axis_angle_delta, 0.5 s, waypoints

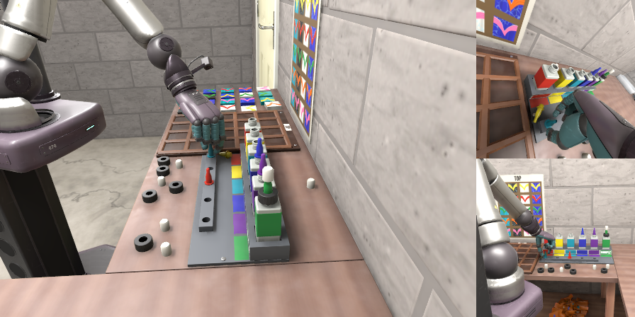R 488 110 37, 0 -1 -100, 92 -39 0, 13, tips 15 27 124, 15 67 125, 7 44 74, -10 40 66, -21 39 60. Base. Camera 797 -510 370, -32 82 -47, 94 34 -4

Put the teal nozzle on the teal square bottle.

position: 0.0 0.0 -0.6; rotation: 0.83 -0.52 0.22 0.1; gripper: 0.4; thumb: 0.0 0.7 0.0; index: 0.0 -0.5 0.0; middle: 0.0 0.0 0.0; ring: 0.0 0.0 0.0; little: 0.0 0.0 0.0
base: 0.0 0.0 0.0
